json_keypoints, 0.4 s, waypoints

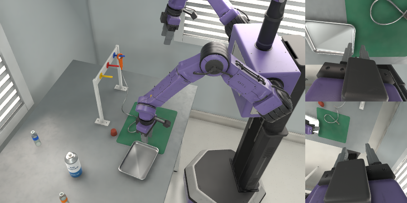R 415 -173 363, 21 2 -98, 7 -100 0, 56. L 519 148 63, 1 0 -100, -54 -84 0, 26. Base. Camera 551 924 1131, -5 -68 -73, -100 6 1
{"right": {"points": [390.1, -175.0, 480.8, 412.0, -134.9, 363.4, 417.6, -210.7, 363.2]}, "left": {"points": [518.7, 148.0, 182.7, 506.9, 128.1, 62.7, 531.7, 167.2, 62.7]}, "base": [0.0, 0.0, 0.000]}

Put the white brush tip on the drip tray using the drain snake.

{"right": {"points": [390.6, -174.8, 480.6, 412.5, -134.8, 363.3, 418.1, -210.6, 363.1]}, "left": {"points": [534.1, 116.9, 204.4, 517.1, 107.2, 84.4, 550.6, 125.8, 84.3]}}
